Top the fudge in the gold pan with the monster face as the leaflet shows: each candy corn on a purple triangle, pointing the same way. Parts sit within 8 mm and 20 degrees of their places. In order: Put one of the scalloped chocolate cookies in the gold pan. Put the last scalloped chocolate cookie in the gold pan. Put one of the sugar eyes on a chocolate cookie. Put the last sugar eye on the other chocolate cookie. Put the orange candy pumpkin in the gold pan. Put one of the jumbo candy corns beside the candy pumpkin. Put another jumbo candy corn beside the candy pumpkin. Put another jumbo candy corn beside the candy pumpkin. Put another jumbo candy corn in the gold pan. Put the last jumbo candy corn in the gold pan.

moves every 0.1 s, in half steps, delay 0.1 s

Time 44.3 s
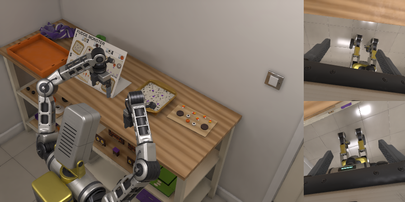C542 R493791516500600500571500430110e507771454 L445793587500600500571500429110e385772567

hold
R500496500 L500496500
R500488500e500488500 L500488500e500488500
R500474500e502472499 L500476500e498472501
R500462500e502460499 L500462500e498460501
R500454500e498456501 L500452500e502456499
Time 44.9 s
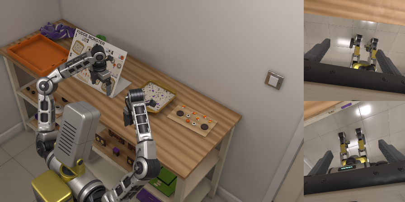C542 R493788516500600500571500430110e507768454 L445790587500600500571500429110e385769567

R500446500e493454503 L500444500e508454494
R500450500e494456502 L500450500e505456496
R500458500e498458501 L500458500e500458500
R500460500e503460500 L500462500e498460501
R500458500e500460500 L500460500e500458500
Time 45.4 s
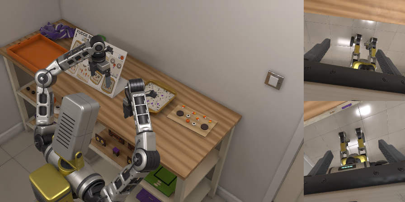C542 R493774516500600500571500430110e506756454 L445775587500600500571500429110e386757566

R500458500e500458500 L500458500e500458500
R500460500e500458500 L500458500e500458500
R500460500e503460500 L500460500e500460503
R500460500e503460500 L500460500e498460501
R500460500e500460500 L500460500e500460500
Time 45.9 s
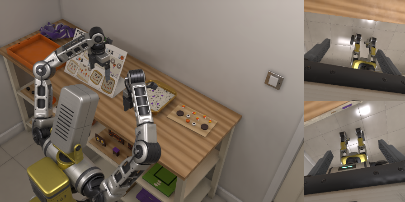C542 R493763516500600500571500430110e506744454 L445764587500600500571500429110e386745566

R500462500e500460500 L500462500e498460501
R500460500e500460500 L500460500e498460501
R500464500e502460499 L500464500e497460503
R500472500e505464496 L500472500e493462503
R500486500e505478496 L500486500e494478502
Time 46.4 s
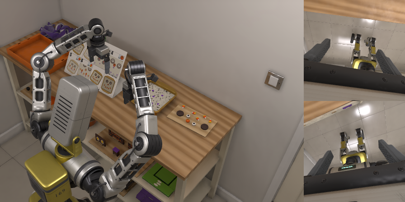C542 R493752515500600500571500430110e506733454 L445754587500600500571500429110e386734566

hold
hold
hold
L500498500
hold
B501500503
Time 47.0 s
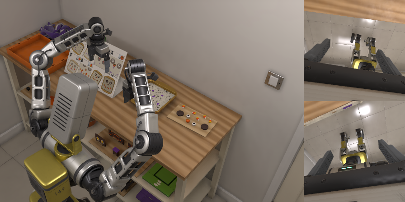C542 R493751515500600500571500430110e507731454 L445753587500600500571500429110e385732567

B505500512
B510500524
B514500536
L500500503 B518501547
B522501556
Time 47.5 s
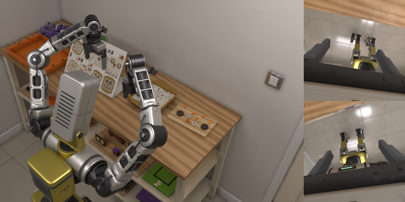C542 R492751525500600500577500436110e511731462 L439753593500600500577500436110e382732567

R499500503 L497500502 B525502563
B527502569
B529502574
R498498501 B530502577
B530502577
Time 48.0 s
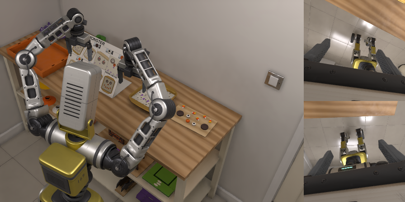C542 R487751551500600500589500455110e519731496 L419753605500600500589500455110e368732566

R498500501 B529502576
B528502572
B526502567
B523501559
B520501551
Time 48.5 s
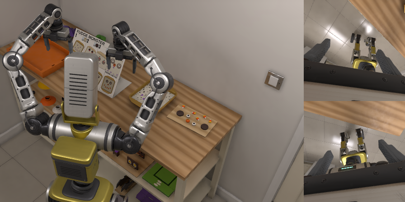C542 R472751580500600500598500481110e519731536 L393753613500600500598500481110e354732562

B516501541
B511501530
R502500498 L502500500 B507500518
B503500507
hold
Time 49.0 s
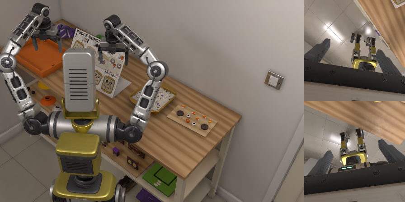C542 R462751592500600500600500495110e514731556 L378753614500600500600500495110e348732558

hold
hold
L500500500
hold
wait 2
E491502
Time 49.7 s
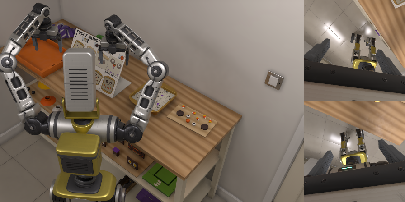C542 R462751592500600500600500495110e514731556 L379753614500600500600500495110e348732558

E468506
E436512
E403518
E377523
E364526
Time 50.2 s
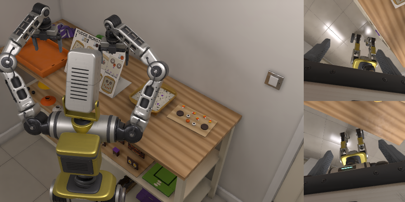C542 R462751592500600500600500495110e514731556 L379753614500600500600500495110e348732558

E364526
E379523
E406517
E442511
hold
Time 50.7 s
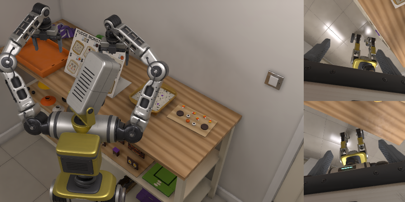C542 R462751592500600500600500495110e514731556 L379753614500600500600500495110e348732558

hold
hold
hold
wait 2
R510510503500500500497
R525522503501502498488
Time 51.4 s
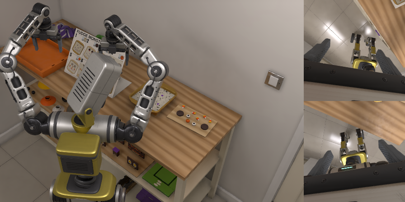C542 R462751592500600500600500495110e514731556 L379753614500600500600500495110e348732558

R547544507503504500500
R566562511504506498490
R582574512504508498500e577540482
R589580513504508498489e579546476
R592584512505508496500e578552474
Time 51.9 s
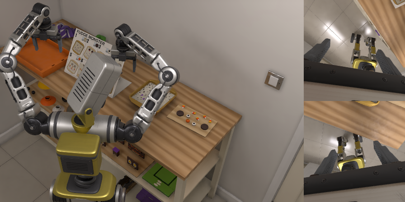C542 R476765595501600503600499491088e529738554 L379753614500600500600500495110e348732558

R592586512505510496490
R591584514505510496500
R593584515505508496490
R591584514505508496500e555566468
R592584512504508498500e548566463
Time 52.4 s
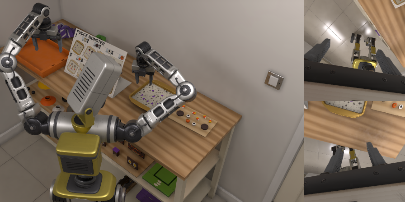C542 R499786598504600507599497483057e549755547 L379753614500600500600500495110e348732558

R591584514504508498500e541566463
R591584514505508496500
R591584514505508496500
R591582514505510496503
R585578512507508497500
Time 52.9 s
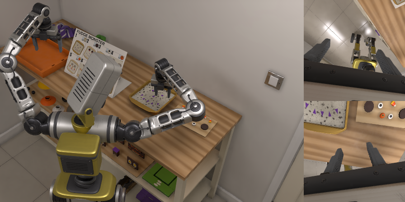C542 R526811603507599511597496475057e560773537 L379753614500600500600500495110e348732558

R573568511507506497496
R553548509504506498500
R533528506
R516512502
R504504501
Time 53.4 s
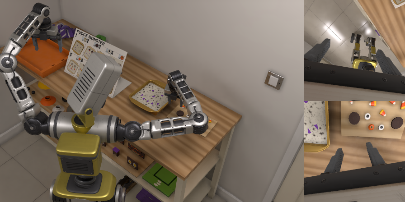C542 R543827605509599514595496469056e563784531 L379753614500600500600500495110e348732558

R500500500
hold
R499500502500502500500
R504510508499510502500
R510526517499520504500
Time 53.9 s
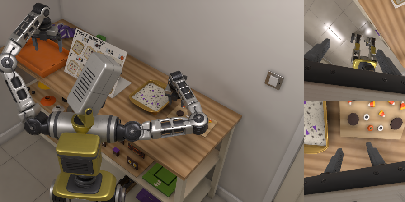C542 R544828606509599514595496468056e563784531 L379753614500600500600500495110e348732558

R520550534497540508500
R528568550495558511500
R531578557493566510500e485494566
R530576554494564508500
R522558541495548506500
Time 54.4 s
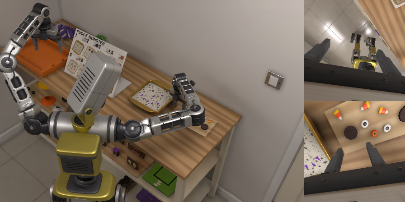C542 R550844617506600505570499429056e561782542 L379753614500600500600500495110e348732558

R514534525498530503500
R506514512502514501500
hold
hold
R500500500500500500500
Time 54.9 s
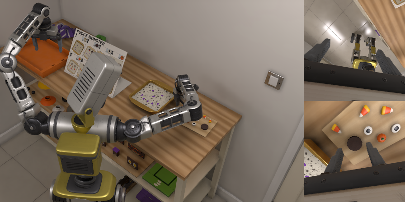C542 R553850622505600503555500417056e558782550 L379753614500600500600500495110e348732558

R500502500
R500514500
R498526499
R498532499
R500532500
R500528500
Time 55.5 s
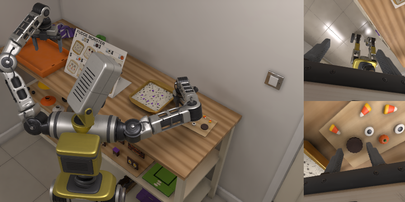C542 R553855622504600503555500417056e558784550 L379753614500600500600500495110e348732558

R500520500
R500512500
hold
hold
R500500500
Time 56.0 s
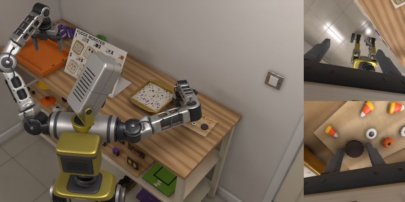C542 R553860622505600503555500417056e558785551 L379753614500600500600500495110e348732558

hold
hold
R500500500499500502481
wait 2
R500500500500500500492
R500492500
R500478500
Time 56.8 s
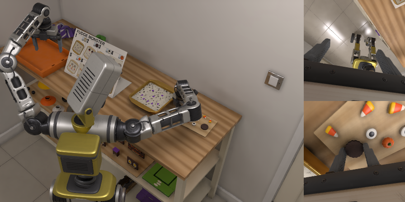C542 R553860622504600503555500417041e558785551 L379753614500600500600500495110e348732558

R496452505
R490422510
R471420531498498499500
R441444561e464466560
R419472582e445468586
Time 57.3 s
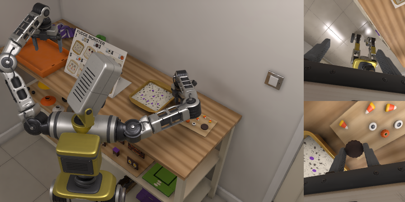C542 R548844627504600503556500417041e557781553 L379752613500600500600500495110e348732558

R410490591
R409500592
R411500593
R414502589503498500500
R419506582
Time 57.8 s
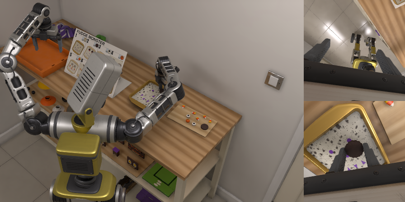C542 R524842651504600502556499417041e537778577 L379753614500600500600500495110e348732558

R436510565
R461516541
R483514520
R495508506
hold
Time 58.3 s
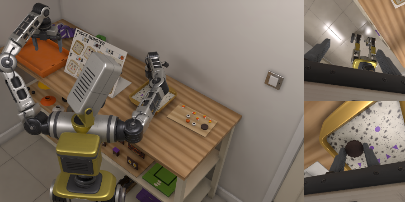C542 R512845663504600503556500417041e518783590 L379753614500600500600500495110e348732558

hold
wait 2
R502510501
R503522502
R500528503
R500528503
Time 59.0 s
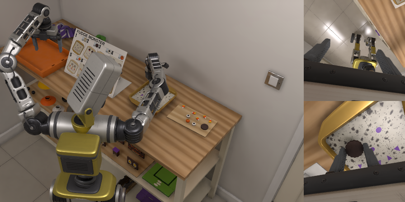C542 R512847663504600503556500417041e518785590 L379753614500600500600500495110e348732558

R502524501
R500518500
R500510500
R500504500499500502514
R500502500499500502509
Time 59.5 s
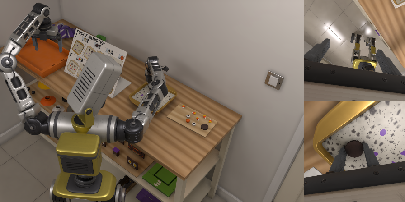C542 R512853663504600503556500417041e517788591 L379753614500600500600500495110e348732558

R500502500500500500500
R500500500
hold
hold
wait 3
R500486500
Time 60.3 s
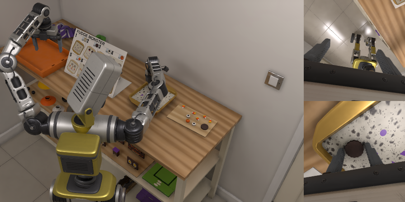C542 R512853663504600503557500417050e517788591 L379753614500600500600500495110e348732558

R504470498
R521454481500502500500
R544448460499504502505
R569462439499506502500
R585486423499508502500e594468427
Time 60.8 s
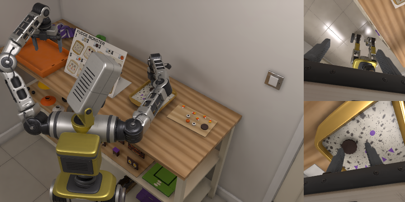C542 R515846661504600503556500417050e524782587 L379753614500600500600500495110e348732558

R590498417499508502500e590478419
R591500415499508502500
R592500416499510502500
R592502416498510503500
R592500416498508503500
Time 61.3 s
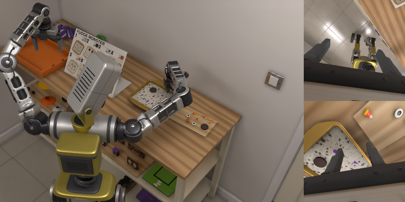C542 R541842638503600502548501413055e548778566 L379753614500600500600500495110e348732558

R592500416497508500500
R591500415497508500500
R590500417499508502500
R591502418499508502500
R590506419497508500500
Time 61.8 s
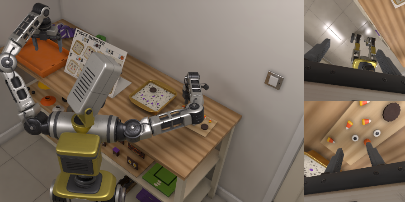C542 R566842615501600501542501409055e561783543 L379753614500600500600500495110e348732558

R580520427497508500500
R565534441499506502500
R542538462500504500500
R521530481
R507516493
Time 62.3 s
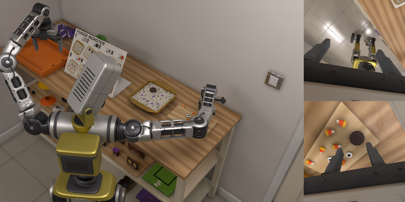C542 R585849598499600500536500407055e564790529 L379752614500600500600500495110e348732558

hold
hold
hold
R502514501
R503526500
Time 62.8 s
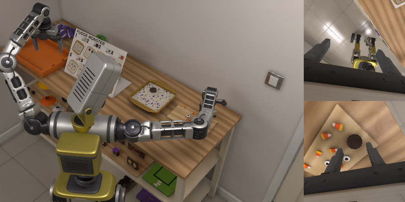C542 R586851597500600500536500407055e564790528 L379753614500600500600500495110e348732558

R503534500
R503534500
R501528498498500499500
R500520500
R499512502
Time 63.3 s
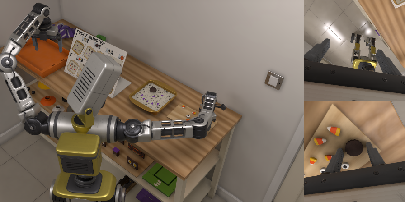C542 R587859597500600500536500407055e564791530 L379753614500600500600500495110e348732558

hold
hold
hold
R500500500500500500481
hold
hold
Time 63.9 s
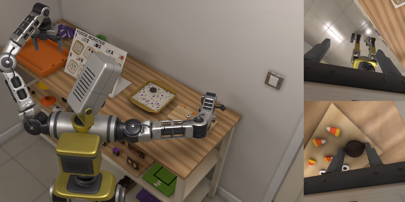C542 R587860597500600499536499407042e564791530 L379753614500600500600500495110e348732558

hold
R500492500
R500480500500500500492
R498456503
R493426507500502500500
R471422526
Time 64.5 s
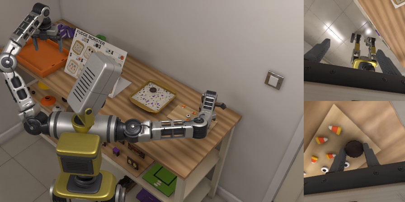C542 R587855597500600500536500407041e564791530 L379753614500600500600500495110e348732558

R441442554500502500500
R421468576500502500500
R412488585500502500500
R409498585500504500500
R409500585502504501500
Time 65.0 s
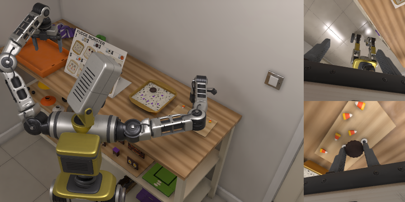C542 R571842612501600500534499406041e562785541 L379753614500600500600500495110e348732558

R409500585e464476580
R409500585502502501500
R409498585502504501500
R409500585
R414502581500502500500
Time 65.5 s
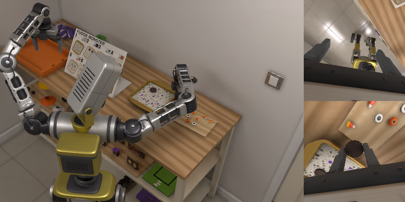C542 R546842635500600500531500405041e551781563 L379753614500600500600500495110e348732558

R422506574500502500500
R439510557502502501500
R463514535
R483514517
hold
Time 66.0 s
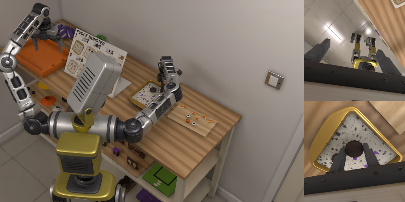C542 R527844652499600500529500404041e535782580 L379753614500600500600500495110e348732558

hold
hold
hold
hold
R500510500
R498522499
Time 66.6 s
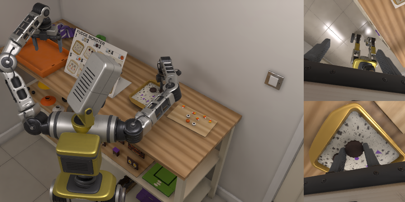C542 R526845652499600500529500404041e534783581 L379753614500600500600500495110e348732558

R498530499500500497500
R500530500
R499524502
R500516500
R500510500
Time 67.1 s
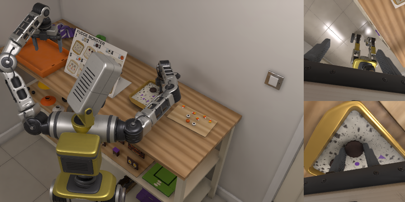C542 R526852652501600500529500404041e534786582 L379753614500600500600500495110e348732558

R500506500500502500514
R500502500500500500509
hold
hold
hold
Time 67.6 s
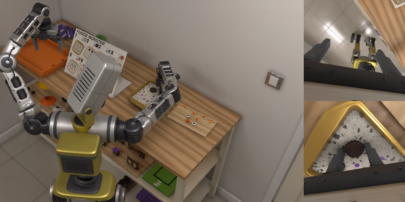C542 R526853652501600500529500404050e534787582 L379753614500600500600500495110e348732558

hold
R500486500
R504472498500502500497
R516454482502502501507
R532448462502502501496
R554462438502502501500
